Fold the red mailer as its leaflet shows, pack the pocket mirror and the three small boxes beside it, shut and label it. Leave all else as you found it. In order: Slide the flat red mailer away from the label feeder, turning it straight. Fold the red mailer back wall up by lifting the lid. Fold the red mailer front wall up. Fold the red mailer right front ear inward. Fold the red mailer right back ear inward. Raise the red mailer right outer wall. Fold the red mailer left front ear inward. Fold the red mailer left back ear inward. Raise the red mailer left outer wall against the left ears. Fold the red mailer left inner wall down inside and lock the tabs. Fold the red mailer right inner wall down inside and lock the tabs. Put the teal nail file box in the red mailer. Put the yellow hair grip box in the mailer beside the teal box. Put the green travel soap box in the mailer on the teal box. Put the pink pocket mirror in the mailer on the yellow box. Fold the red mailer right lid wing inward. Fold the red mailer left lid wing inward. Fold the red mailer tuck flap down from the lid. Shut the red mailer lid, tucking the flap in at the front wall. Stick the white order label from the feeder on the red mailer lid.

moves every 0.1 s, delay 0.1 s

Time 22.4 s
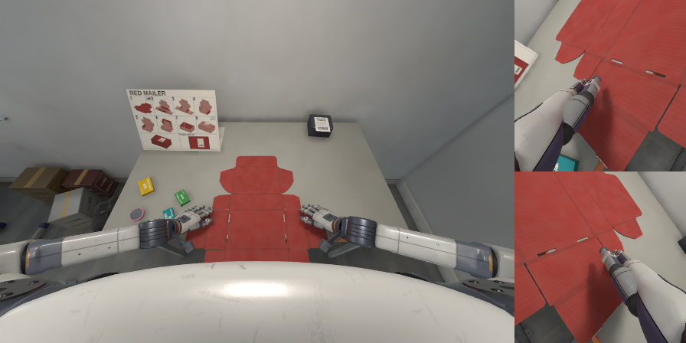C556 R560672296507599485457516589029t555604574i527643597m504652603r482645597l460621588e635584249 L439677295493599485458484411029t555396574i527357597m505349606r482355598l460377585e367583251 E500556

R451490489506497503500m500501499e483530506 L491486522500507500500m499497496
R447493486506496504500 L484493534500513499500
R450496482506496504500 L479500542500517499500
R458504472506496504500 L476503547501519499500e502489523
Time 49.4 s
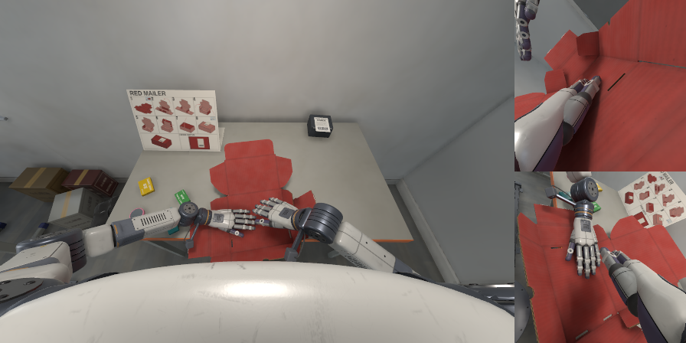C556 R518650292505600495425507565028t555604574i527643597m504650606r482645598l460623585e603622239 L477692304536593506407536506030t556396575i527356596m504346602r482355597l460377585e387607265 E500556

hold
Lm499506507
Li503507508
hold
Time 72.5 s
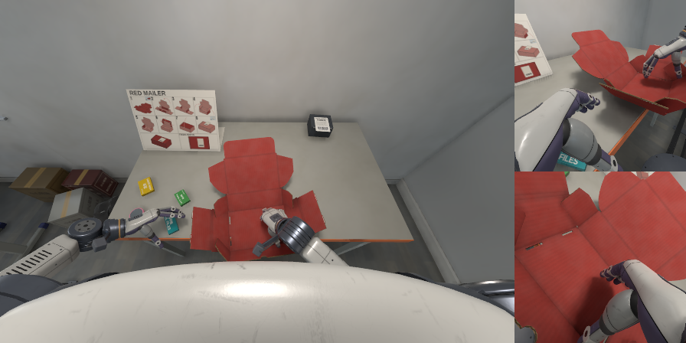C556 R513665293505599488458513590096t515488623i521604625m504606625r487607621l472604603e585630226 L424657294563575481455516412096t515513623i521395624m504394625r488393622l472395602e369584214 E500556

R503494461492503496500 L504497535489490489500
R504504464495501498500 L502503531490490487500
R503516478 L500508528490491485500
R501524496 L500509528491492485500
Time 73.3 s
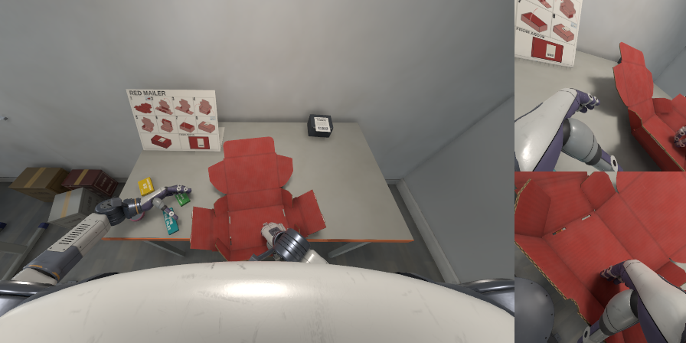C556 R513670281509597478462524589096t515487623i521604625m504606625r487607621l472604603e583630219 L426659319588543482479502402096t515513623i521395624m504394625r488393622l472395602e378603232 E500556

R500511503 L520517534503512504500e520517549
R500508501 L520516530504513506500
R501508499499500499500 L514510521503509505500
Rm500504501 L506505510
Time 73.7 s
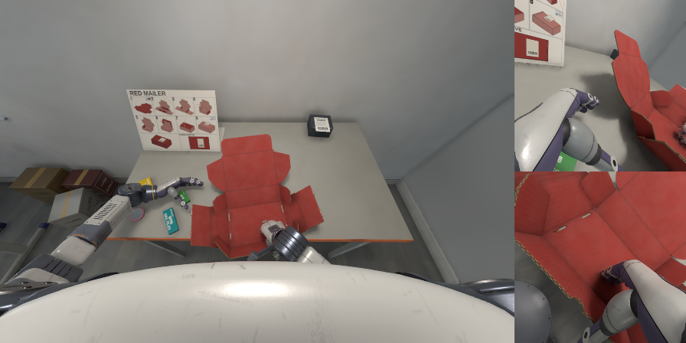C556 R513673285508597479461522590096t515486622i521604625m504603625r487607621l472604603e582630221 L434666332584545469464503407096t515513623i521395624m504394625r488393622l472395602e386610251 E500556

Rt500503501 L500502502500501501500
Rt499504502m500506501
hold
Rt500505501m500507500 L504501501
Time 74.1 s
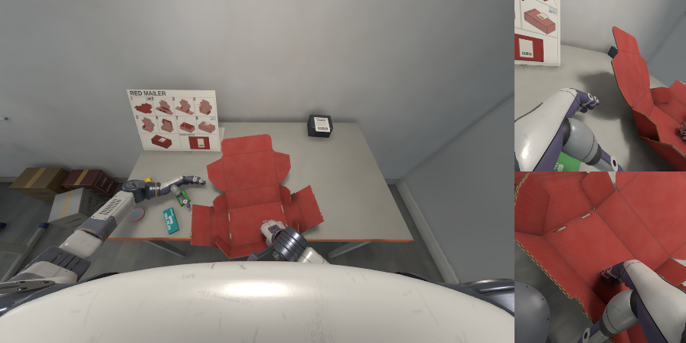C556 R513673285509598480462522590096t515487623i521604625m504603625r487607621l472604603e582630221 L434666334582547468462503408096t515513623i521395624m504394625r488393622l472395602e388611255 E500556

Rm500508500 L516501501502499500500
L528499500504498499500
Rm500510499 L533496499507498497500
Rt500498500 L530491497509499496500
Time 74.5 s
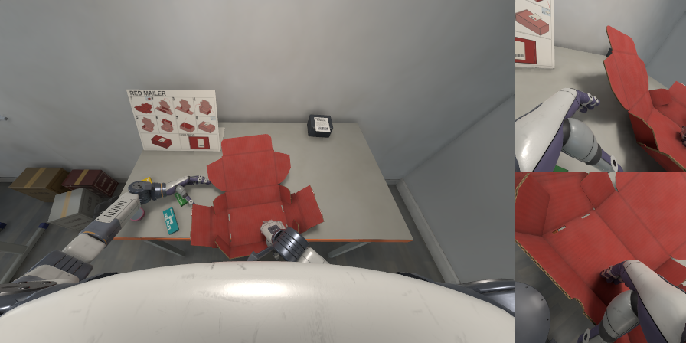C556 R513673285508598481462521590096t515491623i521604625m504603625r487607621l472604603e582630221 L442666334583547471464507407096t515513623i521395624m504394625r488393622l472395602e389613253 E500556

Rt500497500m500511500 L520484493512500495500
Rm500511500 L512480488511500494500
Rm500512499 L514482481504498494500e493498474
L519486477496495495500
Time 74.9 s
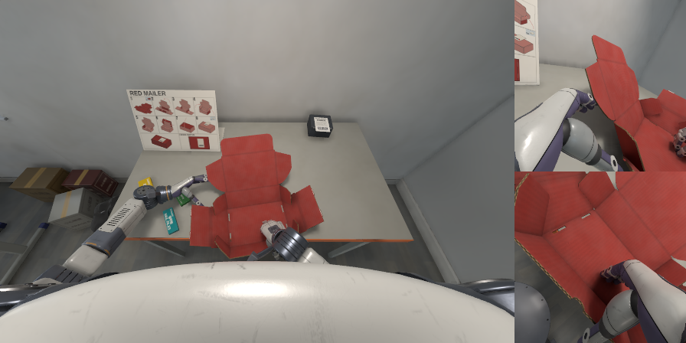C556 R513673285508598481462521590096t515487623i521604625m504603626r487607621l472604603e582630221 L449660331586546478465522409096t515513623i521395624m504394625r488393622l472395602e390616246 E500556

Rm500513498 L521490476489493496500
Rm500514498 L520493479484493497500
L520495481482493498500
Rm500514498 L518496483481493498500t501499500i501499500
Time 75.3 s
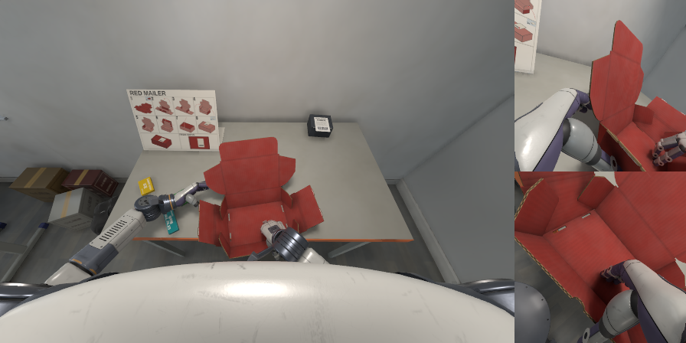C556 R513672285508598481462521590096t515487623i521604625m504604626r487607621l472604603e582630221 L458655321591537480475509404096t514513623i521394624m504394625r488393622l472395602e386612236 E500556

Rm500515497 L515499485482493498500t502499500
L513502486482493498500
Rm500516497 L512503487482492498500i500501500
R501507500 L511503488482493498500
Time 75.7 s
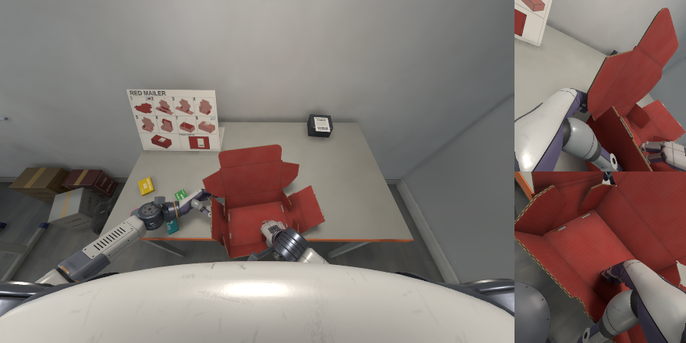C556 R513672285508598480462521590096t515488623i521604625m504604625r487607621l472604603e582630221 L464654314594530481485485402096t515512623i522393624m504394625r488393622l472395602e381607233 E500556

R501505500m500516497 L508503491487495498500
R501503501m500517497 L505502495492497499500
R500500503496499499500 L503501498496498500500
R498498506494498498500 Lt500500499i499496498
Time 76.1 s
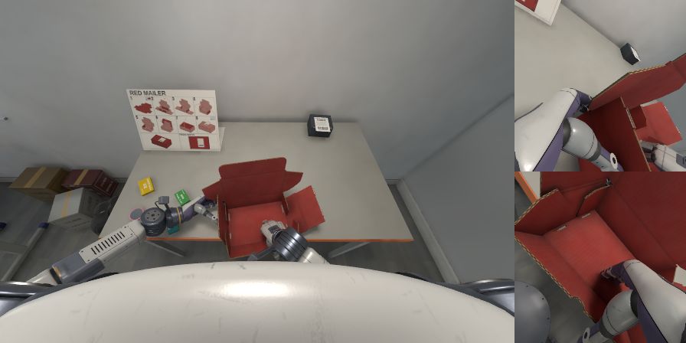C556 R513672285509598480462522590096t515488623i521604625m504612624r487607621l472604603e582630221 L467654311595525483491470405096t516512623i521397625m504394625r488393622l472395602e377603234 E500556

R496497511493497497500m499504499 Lt500502499
R495497515492496496500m500499501 Lt500503498i500494498
R494498517492495496500m500497501 Lt501504498i500494498
R494498518491494496500m501495501 Lt501502499i500496499r500501500
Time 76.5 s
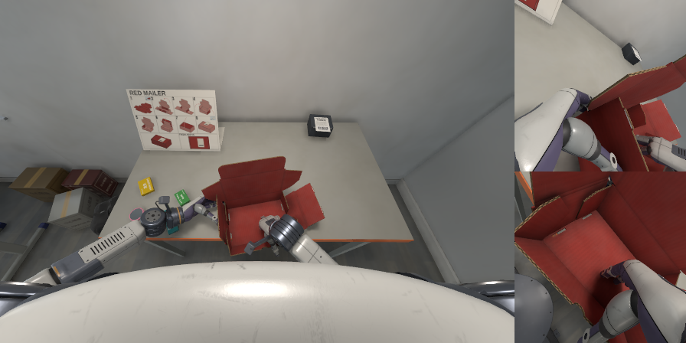C556 R512671288513596473459530586096t515487623i521604625m503618623r487607621l472604603e578632228 L468654311595525484492469405096t515514621i521396625m504394625r488392622l472395602e377602234 E500556

R495500517492495496500m501496501 Lt501501500i500501500
R495501515493496497500t500503501m501498500
R497504510495497498500m500499500
R499507505t500505502 Lm500500501r500502500
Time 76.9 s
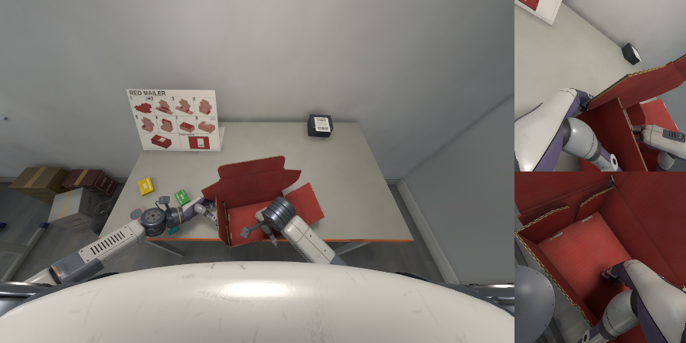C556 R510670294520591464455541580096t515485622i521604625m504605626r487607621l472604603e572634239 L468654311595525483492469405096t515516620i521394624m504393625r488392621l472395602e377602234 E500556

Rm500505500
Rt500507502 Lm500501501
Rt500508503m500508500 Lt500499500
Rm500509499 Lt499500500
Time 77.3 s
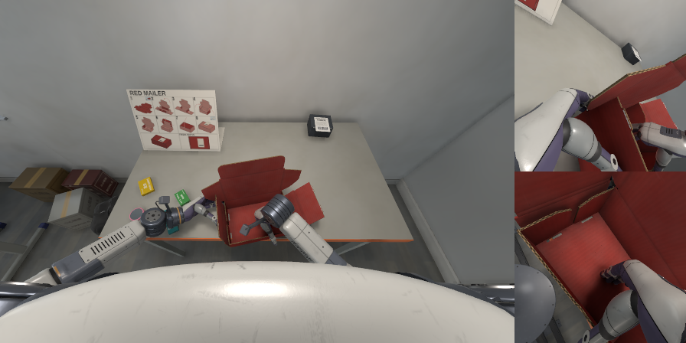C556 R510670296520591464455541579096t515485622i521604625m504602626r487607621l472604603e571634241 L468654311595525483492469405096t515516620i521394624m504393626r488392621l472395602e377602234 E500556

Rt500506502m500511499 Lr500502501
Lm500501500
Rt501507502m500512498
Rm500513498 Lr500503501
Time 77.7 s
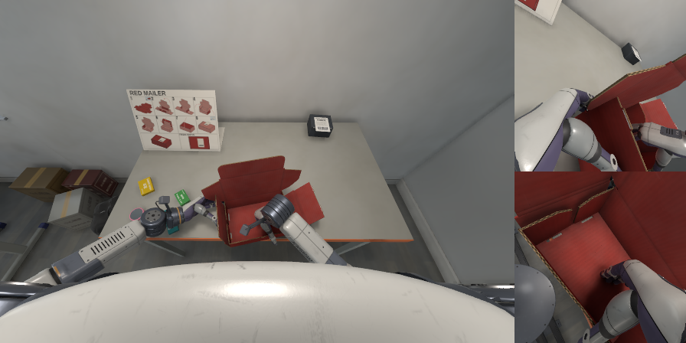C556 R510670295520591464455541579096t515488623i521604625m504602626r487607621l472604603e571634241 L468654311595525483492469405096t514516620i521394624m504393626r488392621l472395602e377602234 E500556

Rm500514498 Lm500502499
L503501500500496500500t501500500
Rm499515497 L507501499500491500500
Rm499516497 L512501498502486500500
Rm499517497 L515503498504482500500t500499500
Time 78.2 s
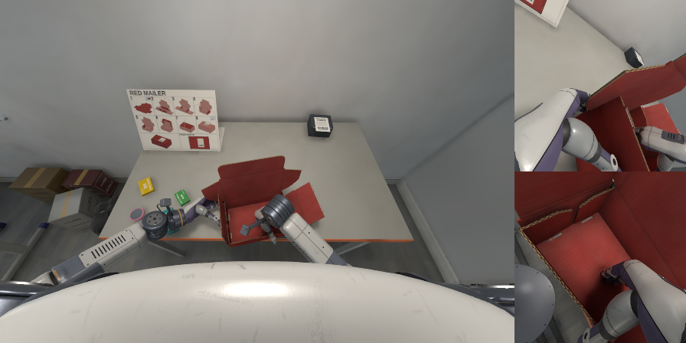C556 R510670295520591464455541579096t515489623i521604625m504602626r487607621l472604603e571634241 L469654311596525491499470405096t515517620i521394624m504394625r488393621l472395602e377602233 E500556

Rt500503501 L517506498507482500500m500501501r500503501
Rm500518497 L517509498509483501500m500500501
Rm500519496 L514511498510485502500i500501501
Rm500520496 L511512497511488503500m500499500
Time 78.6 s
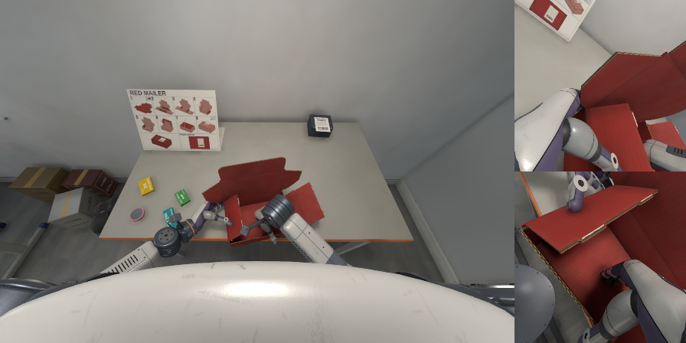C556 R510670295520591464455541579096t515489623i521604625m504603626r487607621l472604603e572634241 L475656311595525516522480404096t516516620i521394624m504395625r488394622l472395602e386610221 E500556

L507511498508492503500t498499501i500501501
Rt501504501m500519496 L504508498t497499501r500499500
hold
L503504499500499500500t496499500i499504501r500498499
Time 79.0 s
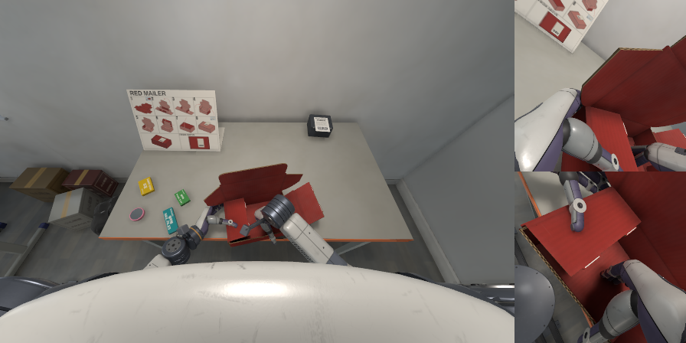C556 R510670296520592465455540580096t515490624i521604625m504607625r487607621l472604603e571634241 L476659312593526527530490405096t517517620i522392623m504394625r488394622l472395602e404619206 E500556

Rt500502500 Lt495498500i499504501
Li499504501
Rm500515497
Rm500513497 Lt495498501
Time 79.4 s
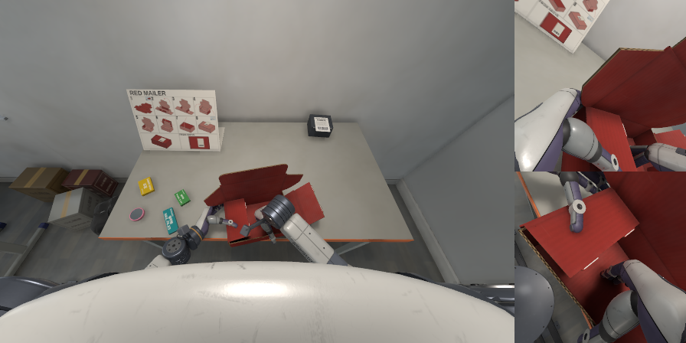C556 R510670296519592466454539580096t516491623i521604625m504609625r487607621l472604603e572634241 L476659311593526528531490405096t516518620i522393624m504394625r488393621l472395602e405619206 E500556

Li498504502
Rm501510498
Rm502507499 Lt496498500
Rm502504500
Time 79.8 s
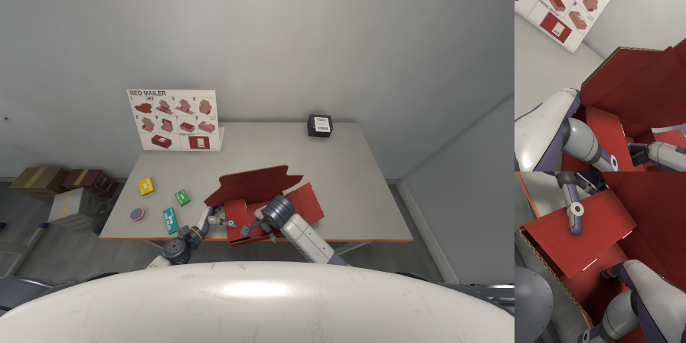C556 R510669296519592466454539580096t516491623i521604625m503616623r487607621l472604603e572634241 L476659311593526528531490406096t515517621i521396625m504394625r488393621l472395602e405619205 E500556

Rm502501501
Rm502499502 Lt496499500i499501500
Rm502497502
Rm502496502 Ll500501501
Rt499502500m502494502 Li500502501
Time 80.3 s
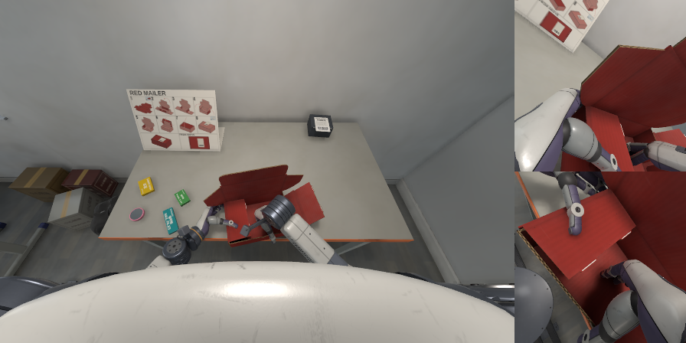C556 R510669296519592467454538580096t516490623i521604625m504615623r487607621l472604603e572634240 L476659311593526527531489406096t514516620i520396624m504394625r488393621l472395602e405619205 E500556

Rm502493503
Rm501491503 Li500501500
Rm501490503 Li500502500
Rm501489503
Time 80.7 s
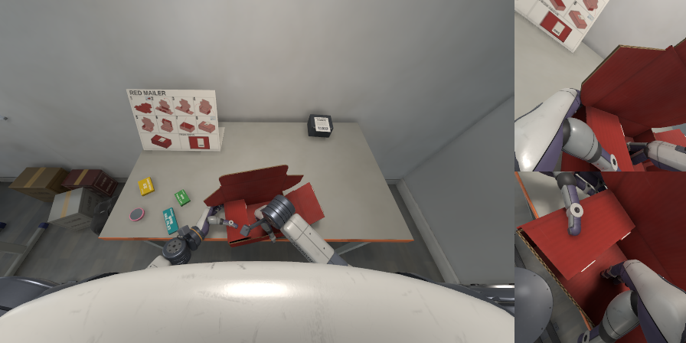C556 R509669296519592467454538580096t516491623i521604625m504614624r487607621l472604603e572634240 L476659311593526527531489406096t514517620i520396625m504394625r488393621l472395602e405619205 E500556

Rm501488504 Li500504502
Rm501490503 Li500505502
Li500506502
Li500505501
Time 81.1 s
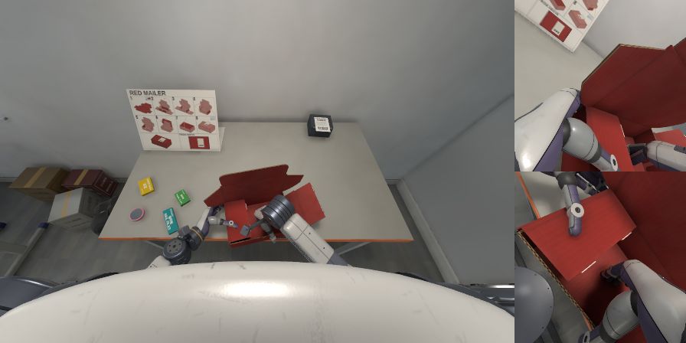C556 R509670296519592466454539580096t515491623i521604625m505603626r487607621l472604603e572634240 L477659311593526527531489406096t514517620i521397625m504394625r488393621l472396602e405619205 E500556

Rm500501501 Lt497498501i501501500
Rm500504501 Li501498499
Rt501502500m499506500 Li501496499
Rm499507500 Li500495498
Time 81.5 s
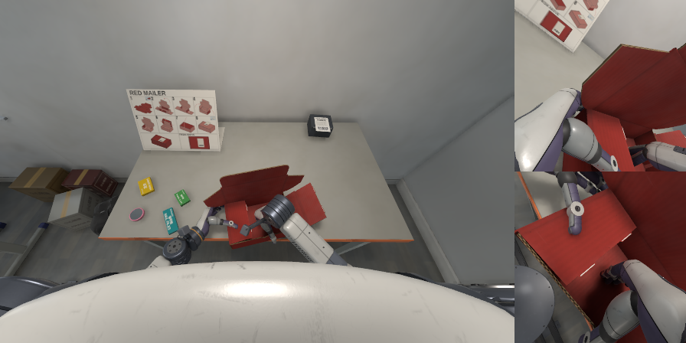C556 R510670296520592465454540579096t514491623i521604625m505599627r487607621l472604603e572634241 L476659311593526528531489406096t515518620i521402626m504394625r488393621l472396602e405619205 E500556

Rt502501500m499509499 L501502500i500494498
Rm499510499 Li500495498
Rt501500501m499511499 Li500495498
Rm499513498 Li500495498
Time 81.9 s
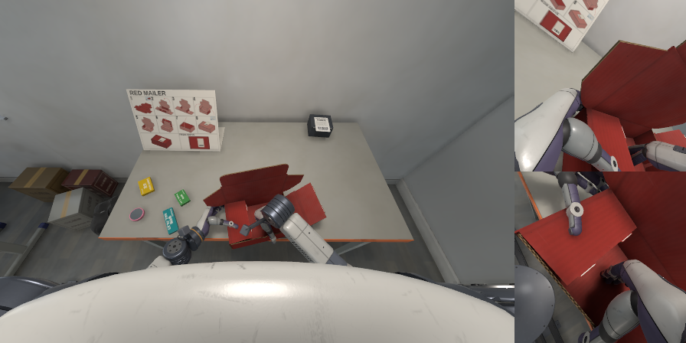C556 R510670296520592465454540579095t515492623i521604625m504599627r487607621l472604603e572634241 L477659311593526527531489406096t515518620i521398625m504394625r488393621l472396602e406619205 E500556

Rm499514498 Li500495498
Rm499515497 Li500495498
Rm499516497 Li500495498
R501504500t500507503i500496501m500504499r500495500l500496502
R501495500t499506502i500488501m500491500r500488500l501490505e500499506
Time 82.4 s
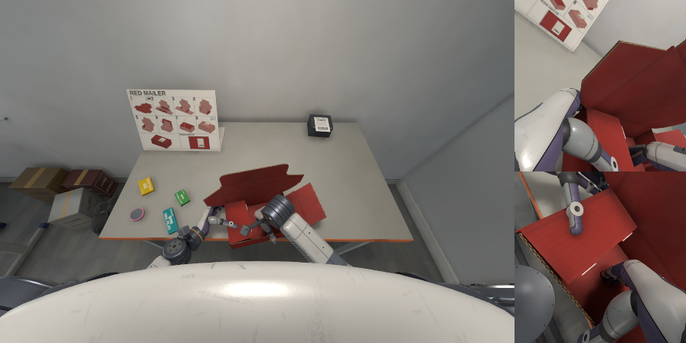C556 R510670295520591465454541579096t516491623i521604625m504601626r487607621l472604603e571634241 L477659311593526527531489405096t515517620i521395624m504394625r488393621l472396602e405619205 E500556

R500483500t499504501m500489500r500488500l500490505e503498513
R499474501500498500500t500501500i500493499m500489500r500488500l500489503e503498515
R499471501503495501500i500493499m500489500r500488500l500490502
R498476500506491503500i500490500m500490500r500489500 Lt496498500
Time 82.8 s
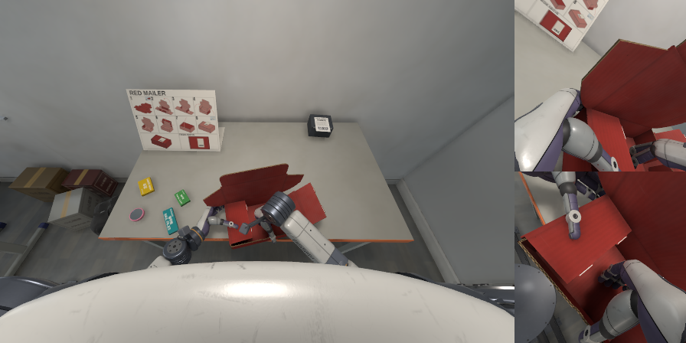C556 R510664295521591464454541579082t515495625i521592626m504591626r487593622l472591608e573634244 L477659310593526527531489405096t515518620i521394624m504394625r488393621l472396602e406619204 E500556

R498484500509488505500i500496500m500495500r500495500l500497500
R498489501510486506500i500496500m500497500r500497500 Lt495498500i500498499
R497490501510485506500t500507501 Lt494498500
R497489501510485506500t500524502i499490499m500494499
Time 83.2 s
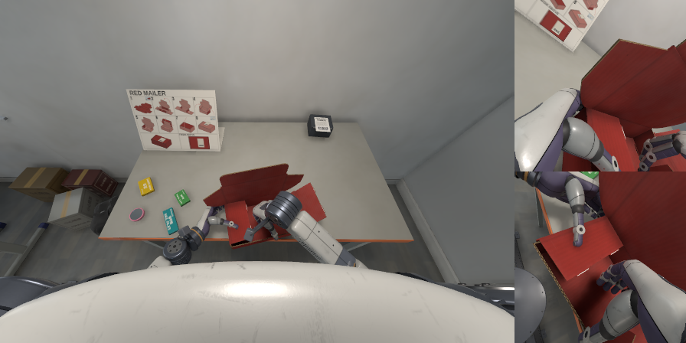C556 R509657296520595478440530574075t515493624i521584626m504583626r487583622l473584609e577633245 L477659311593525527531489406096t515518620i521394624m504394625r488393621l472396602e406619205 E500556

R497490501511485506500t500509500i500498500m500499500
R496490501511485506500t500507499 Lt495497500i500497499
R495491501510485507500t500502498
R492492501509486508500t500506500i500496500m500498500 Lt497498500
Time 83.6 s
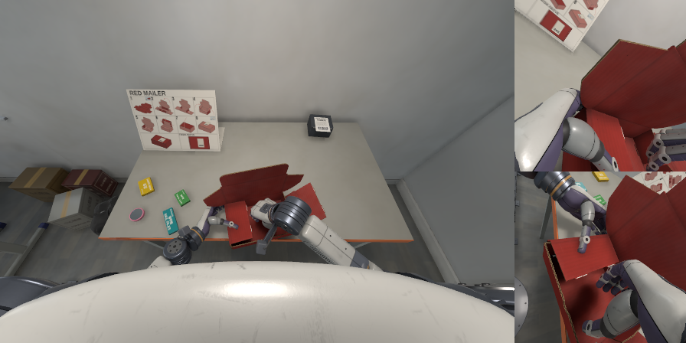C556 R507653297515599496423514563058t515507625i521580626m504580625r487582622l472584609e585631245 L477659311593525527531489406096t514517620i521394624m504394625r488393621l472396602e406619205 E500556

R488493501508486510500t501521498i500488498m500494498 Lt499498500
R484494501508486511500t500502500i500501500m500501500 Lt498498500i500501500
R484494502508486511500i500506500 Lt499498500
R484494501507486511500 Lt497497501i500501501
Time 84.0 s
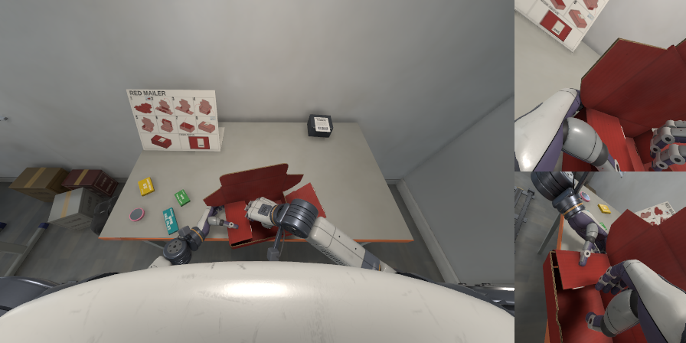C556 R502649298501599510412496546039t516521624i521573625m504577625r487582622l472584609e591628245 L477659311593525527531489406096t515517619i521392623m504394625r488393621l472396602e406619205 E500556

R485494501507486511500 Li500501501
R485494502507485511500 Lt496496502
R484495502508485511500 Lt498495502i500502501
R484495502508485511500 Lt497493502i500502501
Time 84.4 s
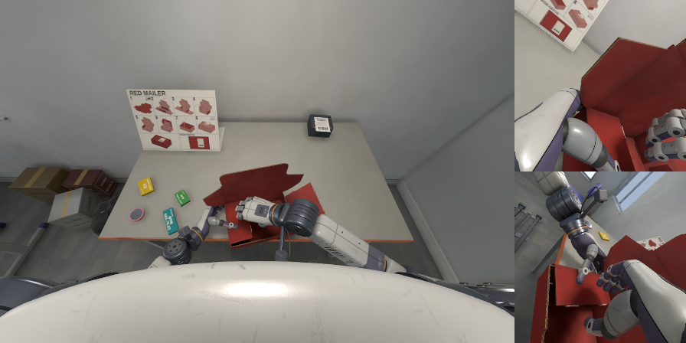C556 R495647299483597519406479526053t515513624i521581625m504581626r487582622l472584609e596625248 L477659311593526527531489406096t516517620i521393624m504394625r488393621l472396602e406619205 E500556

R484495501507486511500 Lt497493502
R484496502507486511500 Lt499494502
R483498502506485511500 Lt496495502
R483504503503485510500
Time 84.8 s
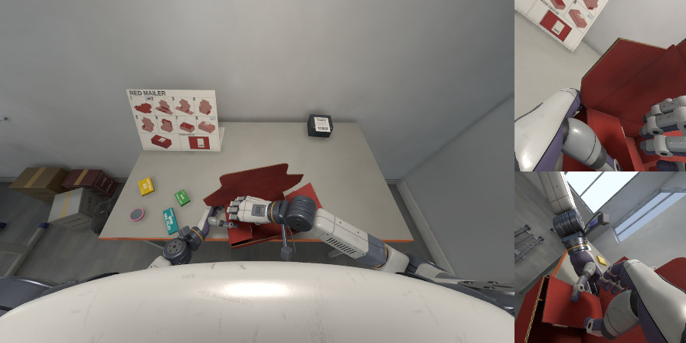C556 R488645299467591523407465507054t515513624i521581625m504581626r487582622l472584609e600622255 L477659311593526527531489405096t516514622i521394624m504394625r488393621l472396602e406619205 E500556

R484512504501486510500 Lt496496501
R488518504500490507500 L496499500t495496501
R493521503499495504500 L490497499500500500500t496496501e494496498
R497515500 L473496498501501500500e491491493
